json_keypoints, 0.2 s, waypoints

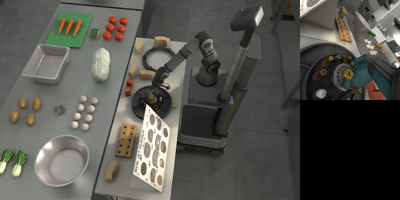R 422 237 86, -7 -7 -100, 80 60 -10, 33, tips 13 16 104, 18 62 105, 3 62 105. Base. Camera 252 1232 1560, 10 -55 -83, -99 -16 -1
{"arm": {"points": [430.1, 245.5, 204.9, 400.7, 221.2, 88.1, 443.0, 252.9, 82.9], "thumb": [12.8, 16.0, 104.4], "index": [17.8, 61.9, 105.3], "middle": [2.9, 61.6, 105.3]}, "base": [0.0, 0.0, 0.000]}

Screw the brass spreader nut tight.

{"arm": {"points": [426.9, 248.0, 207.6, 412.5, 213.8, 90.5, 433.6, 262.3, 85.8], "thumb": [13.0, 16.0, 104.4], "index": [18.3, 62.5, 105.3], "middle": [2.9, 61.7, 105.2]}}
